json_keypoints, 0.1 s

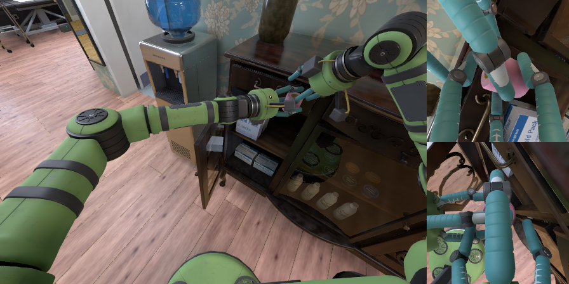R 541 -273 1025, 59 18 -79, 62 -72 30, 79. L 539 -274 1005, 31 -94 -12, -84 -21 -50, 54. Camera 128 -5 1303, 65 -4 -76, -6 -100 0
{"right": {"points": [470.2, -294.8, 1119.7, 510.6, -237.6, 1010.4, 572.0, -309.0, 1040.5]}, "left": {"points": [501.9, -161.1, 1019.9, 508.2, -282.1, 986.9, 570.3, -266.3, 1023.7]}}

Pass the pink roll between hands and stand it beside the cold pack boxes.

{"right": {"points": [480.1, -291.3, 1105.6, 520.6, -234.2, 996.3, 582.0, -305.6, 1026.6]}, "left": {"points": [501.7, -160.9, 1020.1, 509.6, -281.5, 988.0, 568.6, -266.5, 1022.9]}}
